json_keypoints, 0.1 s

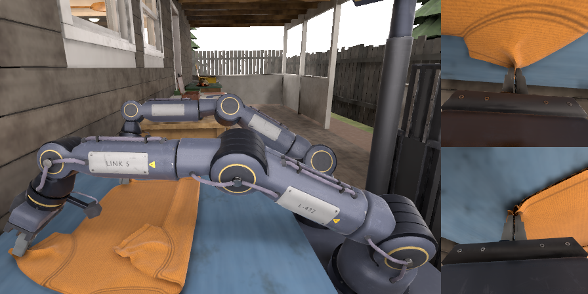R 692 -175 19, 15 32 -94, -91 42 0, 2. L 793 165 24, 54 0 -84, 1 100 0, 3. Base. Camera 409 644 363, -3 -96 -28, -100 4 -2
{"right": {"points": [674.7, -213.0, 131.2, 702.3, -179.5, 18.8, 682.6, -170.3, 18.8]}, "left": {"points": [728.6, 165.9, 125.4, 793.2, 176.7, 24.3, 793.1, 154.1, 24.3]}, "base": [0.0, 0.0, 0.000]}

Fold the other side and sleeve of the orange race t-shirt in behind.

{"right": {"points": [669.2, -212.3, 137.3, 697.4, -179.0, 25.1, 678.0, -170.5, 24.7]}, "left": {"points": [716.0, 165.3, 139.4, 780.6, 175.1, 38.3, 780.4, 154.5, 38.3]}, "base": [0.0, 0.2, 0.000]}
